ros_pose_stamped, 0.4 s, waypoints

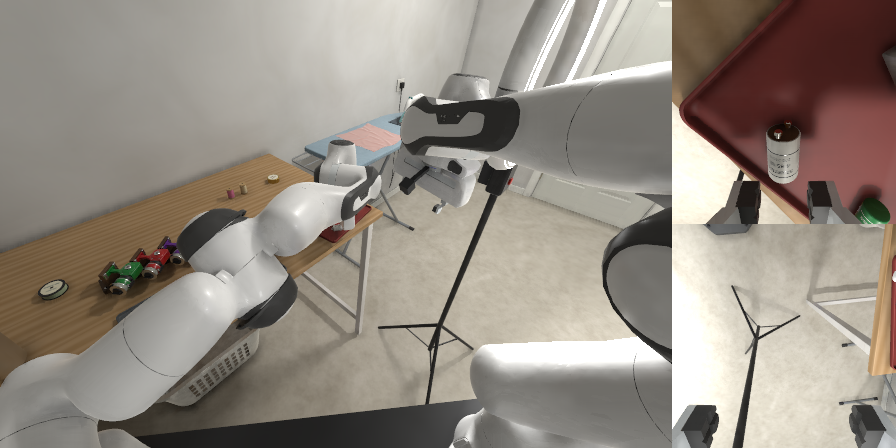R 496 -283 248, 2 13 -99, 82 57 9, 80. L 684 -99 43, 0 0 -100, 99 14 0, 28. Camera -79 -8 646, 78 -7 -63, -10 -100 0
right_pose: {position: {x: 0.4956, y: -0.2826, z: 0.2483}, orientation: {x: -0.459, y: -0.886, z: -0.060, w: 0.020}}
right_gripper: {position: 0.0800}
left_pose: {position: {x: 0.6841, y: -0.0995, z: 0.0432}, orientation: {x: -0.654, y: -0.756, z: 0.002, w: 0.001}}
left_gripper: {position: 0.0280}

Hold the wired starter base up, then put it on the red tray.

right_pose: {position: {x: 0.4956, y: -0.2825, z: 0.2483}, orientation: {x: -0.459, y: -0.886, z: -0.060, w: 0.020}}
left_pose: {position: {x: 0.6836, y: -0.0995, z: 0.0324}, orientation: {x: -0.654, y: -0.756, z: 0.002, w: 0.000}}
